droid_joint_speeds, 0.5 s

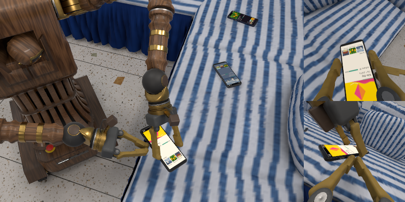R joints 80 -5 80 61 3 10 -100, 588 245 591, 52 82 -26, 85 -52 6, 0. L joints 124 43 35 94 82 28 72, 617 311 593, 61 -9 -79, 17 -95 24, 74. Torso joints 18. Camera 897 115 1279, -54 27 -80, 45 89 0

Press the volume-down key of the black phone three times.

[0.00, 0.00, 0.00, 0.00, -0.01, 0.00, 0.01, 1.00, 0.00, 0.00, 0.00, 0.00, 0.00, 0.00, 0.00, 0.36, 0.000]
